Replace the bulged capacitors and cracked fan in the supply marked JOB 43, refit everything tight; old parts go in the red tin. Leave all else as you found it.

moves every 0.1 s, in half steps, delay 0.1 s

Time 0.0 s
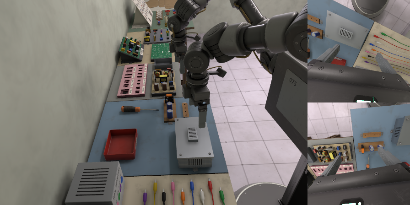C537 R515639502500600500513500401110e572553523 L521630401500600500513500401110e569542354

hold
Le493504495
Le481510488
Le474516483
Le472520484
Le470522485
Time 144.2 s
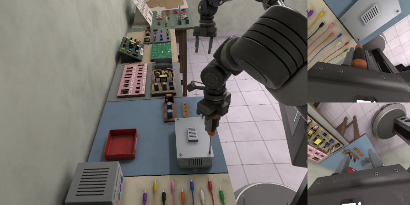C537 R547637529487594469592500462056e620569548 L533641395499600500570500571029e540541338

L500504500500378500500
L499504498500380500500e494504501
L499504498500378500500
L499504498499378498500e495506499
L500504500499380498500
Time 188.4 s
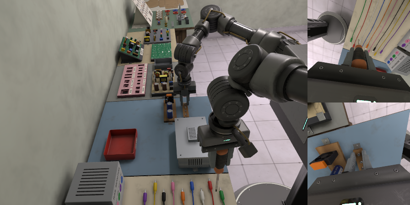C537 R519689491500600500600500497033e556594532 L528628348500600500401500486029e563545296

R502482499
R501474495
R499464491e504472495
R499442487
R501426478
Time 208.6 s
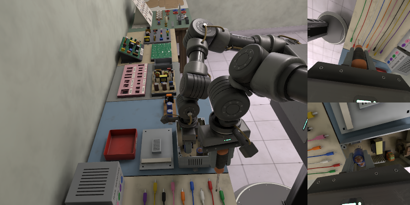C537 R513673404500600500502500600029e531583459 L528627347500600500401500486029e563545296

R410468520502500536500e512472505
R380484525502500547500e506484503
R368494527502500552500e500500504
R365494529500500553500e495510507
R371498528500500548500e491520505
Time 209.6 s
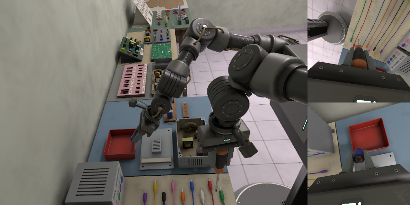C537 R457669415442581502503499600029e529587459 L528628347500600500401500486029e563545296

R481510504
hold
hold
hold
R491504501
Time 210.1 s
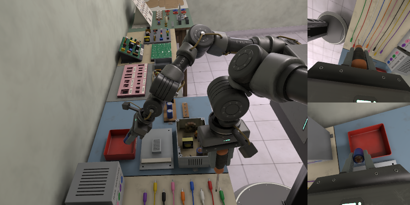C537 R453670416441581502502500600029e529589459 L528628347500600500401500486029e563545296

R479508503
R465514504e492534491
R454522504
R454536504
R460544502499498503500
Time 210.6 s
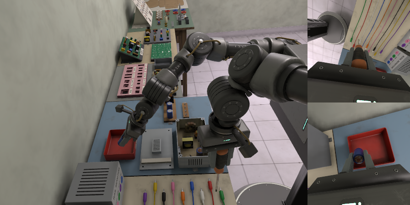C537 R444676417442581502502500600029e527598454 L528628348500600500401500486029e563545296

R470546501e491560484
R475542501
R487532501
R496522500
R500510500
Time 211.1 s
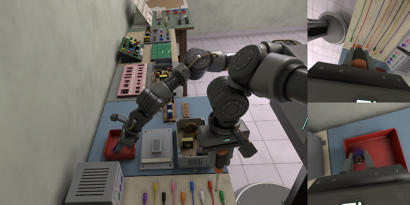C537 R438686417441581501502500600029e526609451 L528628347500600500401500486029e563545296

hold
hold
R500500500500500500510
R500500500500500500508
hold
hold
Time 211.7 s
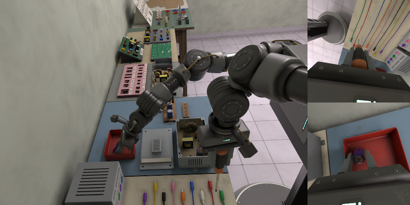C537 R438686417441581501502500600037e526610451 L528628347500600500401500486029e563545296

hold
hold
hold
hold
R505488501
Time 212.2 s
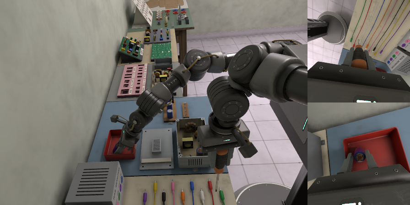C537 R438686417441581501502500600037e526610451 L528628347500600500401500486029e563545296

R510474501
R514454501
R523442503501502497500
R538448518500500488500
R553462536499500478500
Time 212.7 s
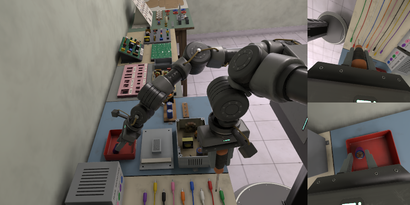C537 R442676417442582501502500600037e527600456 L528628347500600500401500486029e563545296

R571478559499500466500
R583492572498500457500
R591496579498500453500
R593496578497500451500
R593494578498500453500
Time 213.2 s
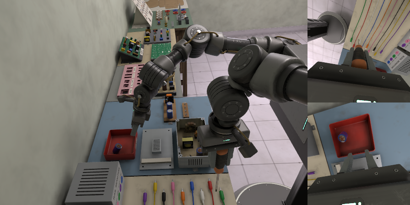C537 R462672434471596500502500600037e528591473 L528628348500600500401500486029e563545296

R590496577498500457500e512476549
R583498577500500468500e517472557
R576502572500500479500e521476569
R574506568500502488500
R567510565
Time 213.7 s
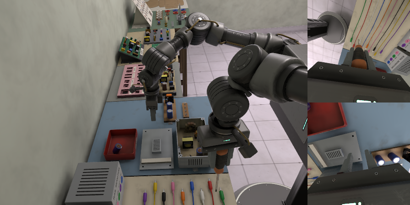C537 R483671453499600500502500600037e533585490 L528628347500600500401500486029e563545296

R564510563
R557508555
R543506542
R527504526
R514502513
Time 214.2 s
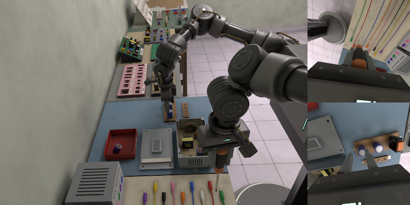C537 R497673467499600500502500600037e540585507 L528627348500600500401500486029e563545296

hold
hold
hold
hold
R500508500500500500505
R500518500
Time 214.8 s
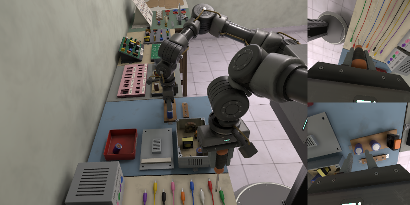C537 R498674468500600500502500600037e541586508 L528628347500600500401500486029e563545296

R500530500
R500538500
R500540500
R502536499
R500528500
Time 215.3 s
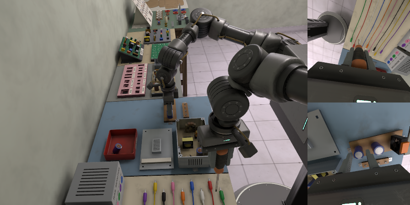C537 R498682468500600500502500600042e539592508 L528628348500600500401500486029e563545296

R500520500
R500510500
R500504500500498500500
hold
hold
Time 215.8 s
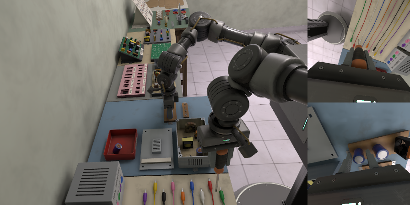C537 R498686468500600500502500600042e538593508 L528628348500600500401500486029e563545296

R502498499500500500460
R502498499500500500460
R500500500500500500460
R500500500500500500462
hold
hold
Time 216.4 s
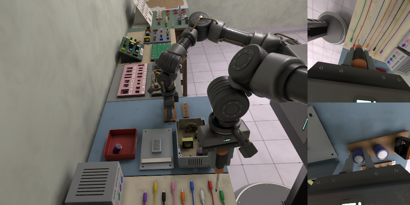C537 R498686468500600500502500600029e538593508 L528628348500600500401500486029e563545296

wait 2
R500494500
R500488500
R500480500
R500476500
R502470496
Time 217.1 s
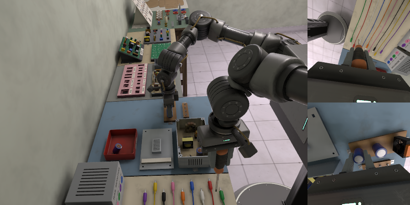C537 R498682468500600500502500600029e539591508 L528628348500600500401500486029e563545296

R504464491
R503448482e506460487
R506434471e506450478
R511444447e500446461
R517464426e492462449
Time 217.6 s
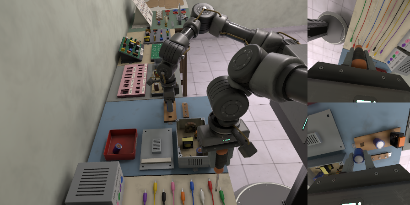C537 R500669461500600500502500600029e540581504 L528627348500600500401500486029e563545296

R521484405e483478438
R524496394e477492432
R526500388e475496424
R527500390
R525500391
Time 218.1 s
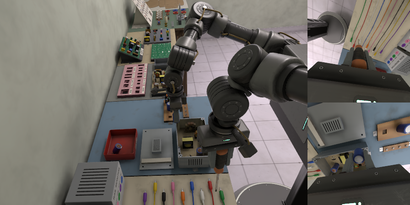C537 R506668434500600500502500600029e535578485 L528628347500600500401500486029e563545296

R523500392
R525500391
R524506397
R519526420
R513546446
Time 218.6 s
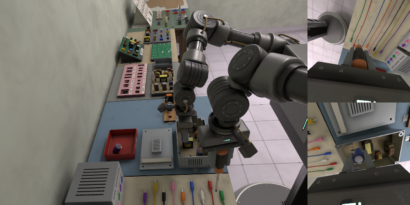C537 R512670408500600500502500600029e531581463 L528628347500600500401500486029e563545296

R507558473e489536469
R501556490e491532484
R499544498
R500528500
hold
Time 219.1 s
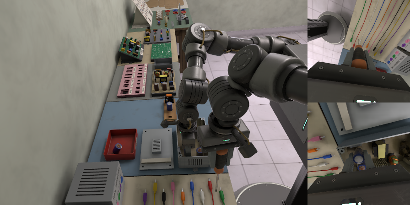C537 R513682404500600500502500600029e529589458 L528628347500600500401500486029e563545296

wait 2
R501500502
hold
R502506499
R502510499
R500516500
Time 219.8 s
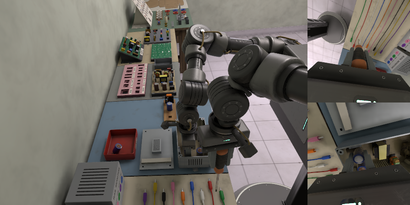C537 R513683404500600500502500600029e529590458 L528628347500600500401500486029e563545296

R500518500
R500520500
R500526500
R500532500
R500532500
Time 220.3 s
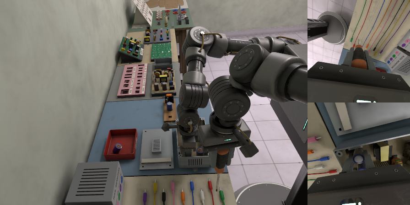C537 R513686404500600500502500600029e528592458 L528627348500600500401500486029e563545296

hold
hold
hold
R500524500
R500516500
R500506500
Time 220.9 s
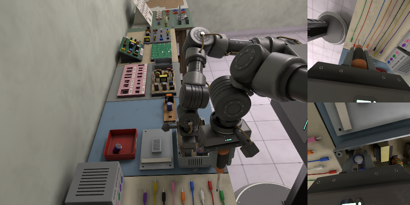C537 R513686404499600500502500600029e528592458 L528627348500600500401500486029e563545296

R500500500
R500498500
hold
hold
R500498500500500500513
hold
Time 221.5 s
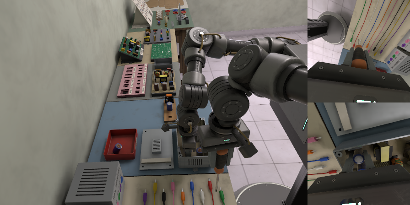C537 R513686404500600500502500600029e528592458 L528627347500600500401500486029e563545296

hold
hold
hold
hold
R500494500
R500486500
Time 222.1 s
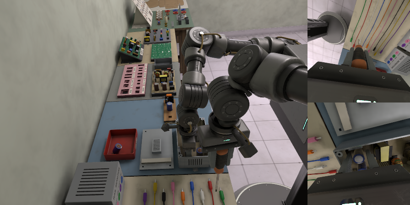C537 R513685404500600500502500600042e528591458 L528628347500600500401500486029e563545296

R500476500
R501470502
R501464502
R504458500
R525458499
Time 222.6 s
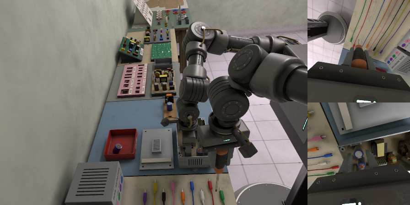C537 R514677404500600500502500600042e530586459 L528628347500600500401500486029e563545296

R547464498
R557496499
R553528500e496512500
R534552499e491530492
R512558500e490536490
